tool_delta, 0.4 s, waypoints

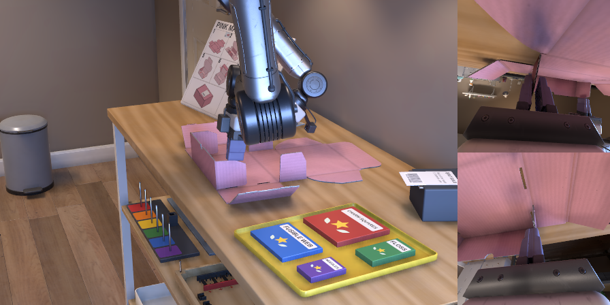R 7 560 1535, -13 99 -4, 30 0 -95, 0. L 95 591 1800, -71 67 -23, 30 0 -95, 11. Base. Camera 645, 0 34 94, 100 1 0

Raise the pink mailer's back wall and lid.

R499501502500500500500 L500500500500500500489 B500500500
